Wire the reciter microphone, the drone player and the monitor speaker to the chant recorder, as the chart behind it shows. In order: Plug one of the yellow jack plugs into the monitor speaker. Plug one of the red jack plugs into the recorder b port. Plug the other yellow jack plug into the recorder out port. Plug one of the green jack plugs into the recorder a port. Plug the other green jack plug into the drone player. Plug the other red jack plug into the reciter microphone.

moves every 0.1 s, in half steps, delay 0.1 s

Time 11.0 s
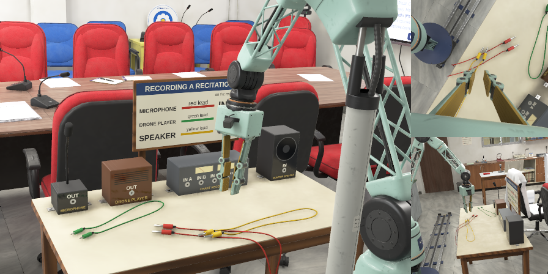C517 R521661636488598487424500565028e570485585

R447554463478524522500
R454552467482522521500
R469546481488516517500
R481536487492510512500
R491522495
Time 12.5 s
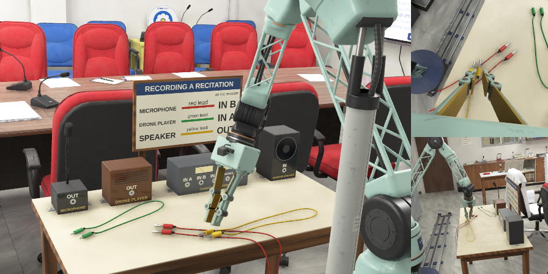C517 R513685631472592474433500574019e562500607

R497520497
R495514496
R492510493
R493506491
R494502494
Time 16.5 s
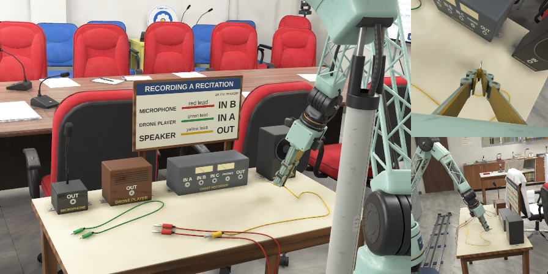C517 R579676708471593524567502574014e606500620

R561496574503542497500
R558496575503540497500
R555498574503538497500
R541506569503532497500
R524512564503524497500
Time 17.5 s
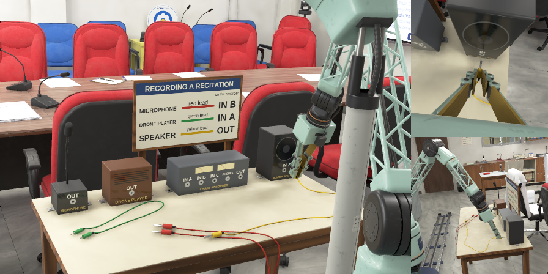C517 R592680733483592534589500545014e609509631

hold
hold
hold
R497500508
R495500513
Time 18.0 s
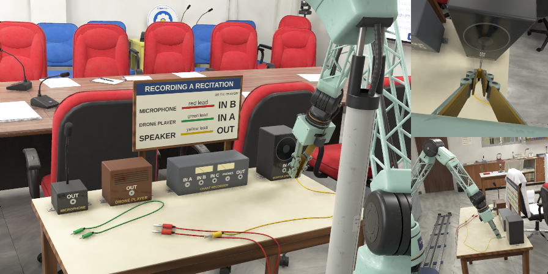C517 R592680734482592534589500545014e608510631

R492502516
R492500518501500498500
R492500518
R493500514
R494500511
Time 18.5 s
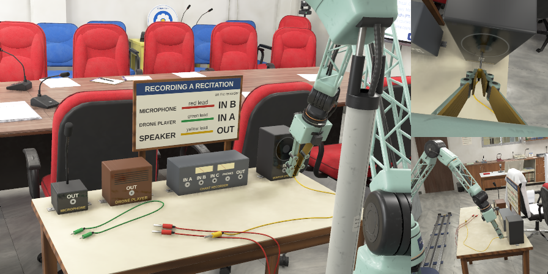C517 R590680738483593533589500546014e607512633

R495498509
hold
hold
hold
hold
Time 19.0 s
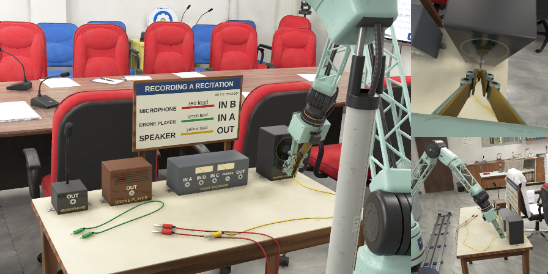C517 R589680739483593534589499545014e607512633

R495500507
R492500516
R488500523
R486500527
R486500527
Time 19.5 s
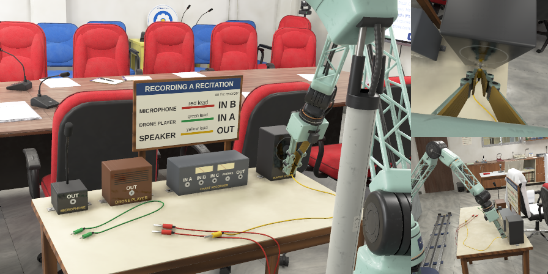C517 R588680742484593532589500545014e606514635

R486498529
R490500522
hold
R498498506
R502498501
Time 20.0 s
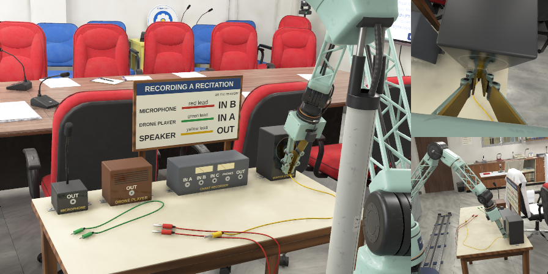C517 R587680744483593534589500546014e605515636

hold
R500500500
hold
R500500500
hold
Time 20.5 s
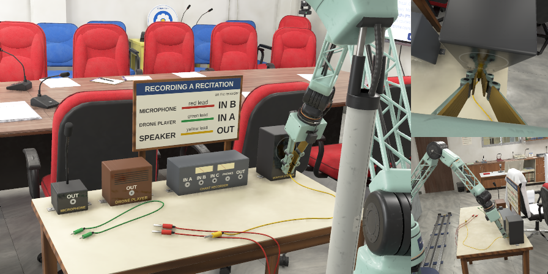C517 R587680744483593533589500546014e605514635

R499500504
R495502507504500501514
hold
R499500504
R500500500
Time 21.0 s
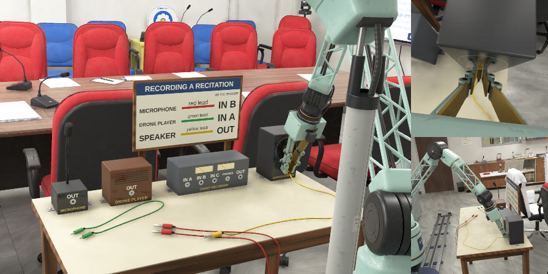C517 R586680744483593533589500546028e605515636

R500500500
hold
hold
R500500500
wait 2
R501494496
R503484491
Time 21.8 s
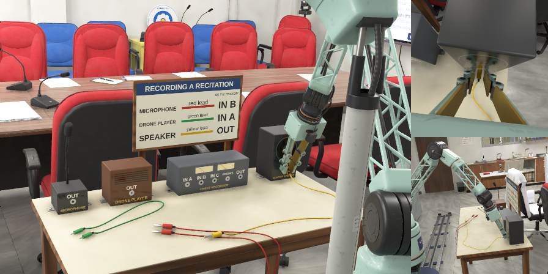C517 R586680744483593534589500546028e605514636

R505472479
R500464468500498500500
R482466454500492500500
R461474442498488499500
R440488430498484499500
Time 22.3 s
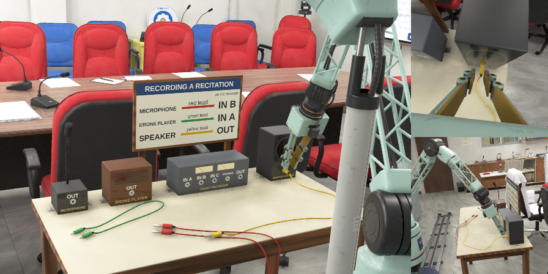C517 R583672735482592534587499550028e604506627

R426496426498482499500
R420500419497478501500
R418500420496478501500
R418500420496478501500
R416502420496478501500
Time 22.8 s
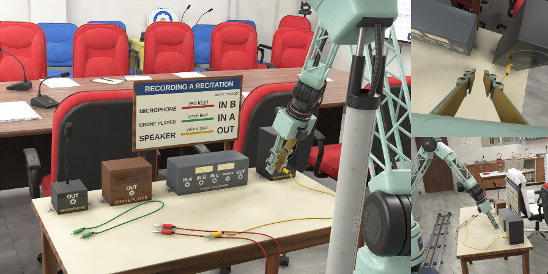C517 R565671717478593530578498562028e595500618

R418500419497478501500
R418500420497478501500
R418500420497478503500
R416500420495476502500
R416502420495476502500
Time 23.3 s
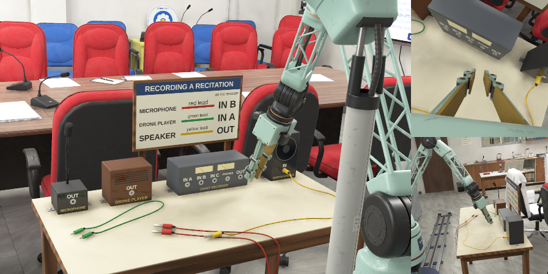C517 R544671696473593526566498576028e584495609

R416502420497478501500
R418500419497478501500
R418498420497478501500
R418500420495478502500
R416500420495478502500
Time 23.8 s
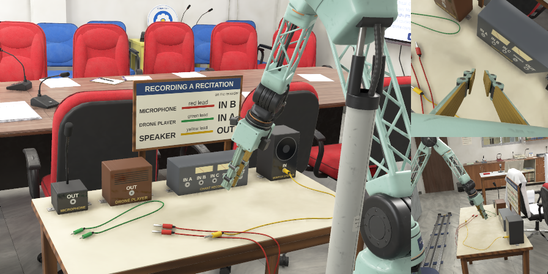C517 R521671673469593519548498588028e573492600

R418500420497478503500
R416500418497476503500
R418500420497476503500
R415500422497478501500
R418498420497478501500
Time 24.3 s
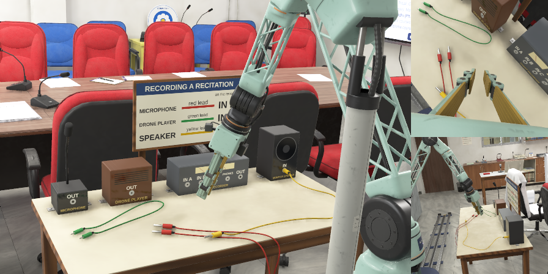C517 R499671653467593513531498595028e562491592

R418498420497478501500
R424504427497480503500
R433508437497482503500
R452512456497486503500
R469514472497492503500
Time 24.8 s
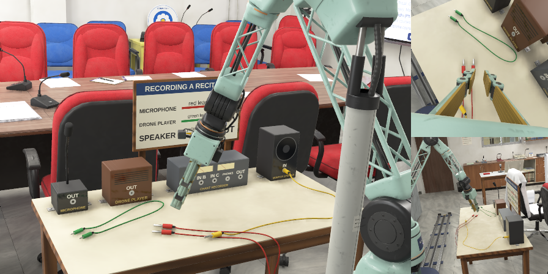C517 R482673636466594508516498599028e551492585

R485512488497496503500
R495508496
hold
hold
R499500502
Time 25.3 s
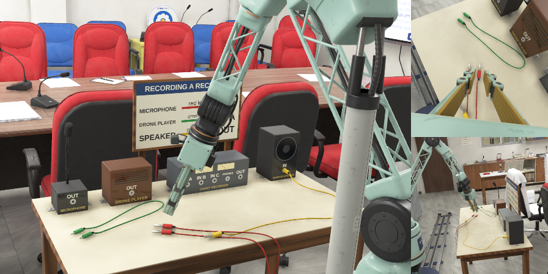C517 R480675634464593505514499599028e550493586

hold
hold
hold
R500512500500498500500
R499528502
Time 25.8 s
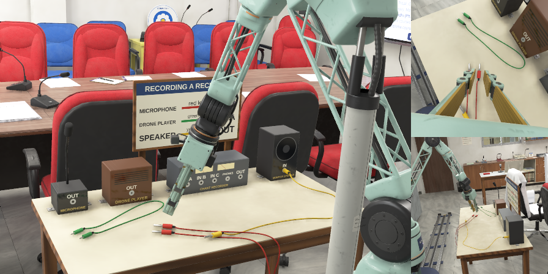C517 R480676634464593505513500599028e549494587

R499546504500496500500
R501552503500496500500
R501548503500496500500
R500536500
R500522500
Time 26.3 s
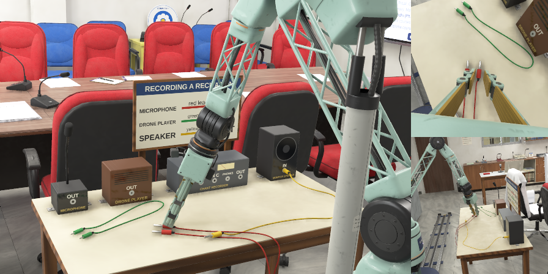C517 R480688634464593504510500599028e543501595

R500512500
hold
hold
hold
R500502500500500500472
hold
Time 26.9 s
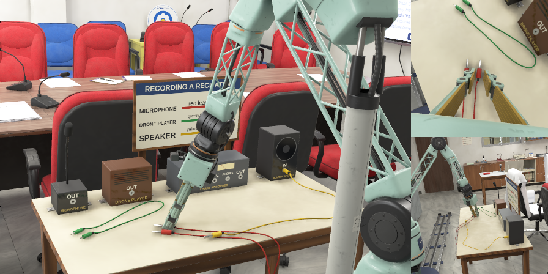C517 R480688634464593504510500599027e543502595

hold
hold
hold
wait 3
R500488500
R501474503500502500500
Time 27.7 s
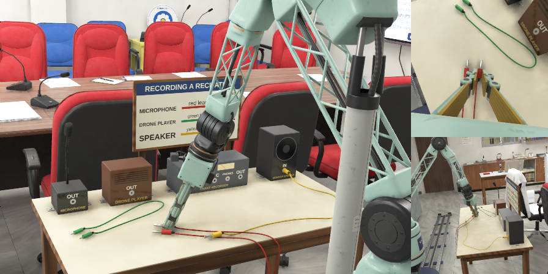C517 R480687635464593504510500599014e543502595

R509460511499508497500
R516458527499514496500
R529466544498522495500
R535480557498530495500
R541490565498536493500
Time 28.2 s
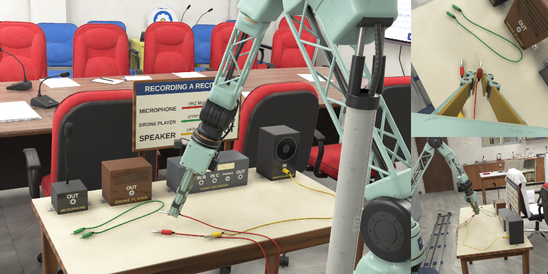C517 R486679644468594508528502596014e550497593

R544494568501538492500
R545496571503538492500
R546496569504538495500
R545498566506540496500
R545498566505540498500
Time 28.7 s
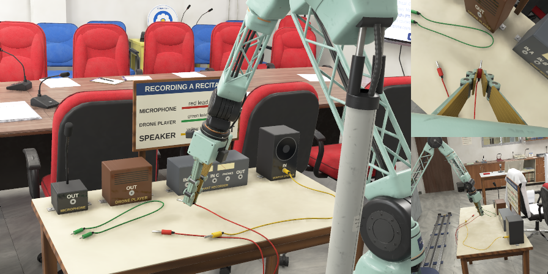C517 R498677662476595517559500581014e555497596

R543498566505538498500
R545498566506538500500
R545498566506538502500
R544498568508536503500
R541500569508534503500
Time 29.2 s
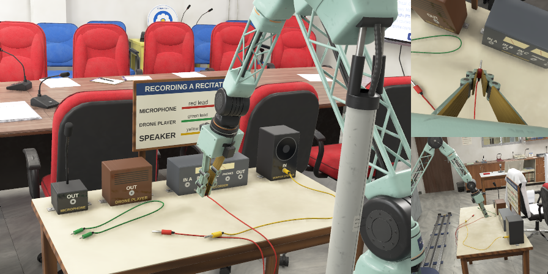C517 R507677677481595526580500560014e559498601

R530506566506530502500
R519512562506524502500
R504518550504514501500
R494516536
R494512523
